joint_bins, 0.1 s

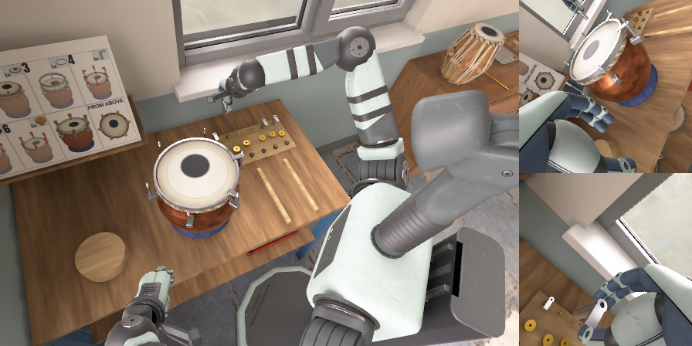R joints 141 26 37 97 70 -5 13, 550 -300 328, 0 1 -100, 69 -72 -1, 31, tips 13 17 104, 20 60 105, 5 60 105, -8 35 47. L joints 149 73 51 123 57 -29 -88, 397 241 322, -3 -1 -100, -51 86 0, 43, tips 13 -12 105, 20 -67 105, 5 -67 105, -8 -34 55. Torso joints 716. Base. Camera 246 316 1012, 13 -54 -83, -90 -42 13

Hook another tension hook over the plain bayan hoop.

130 116 128 121 128 117 132 51 128 128 128 128 128 128 128 128 128 128 128 128 128 128 128 128 128 128 128 136 128 128 128 128 128 128 128 128 128 128 128 128 128 128 128 128
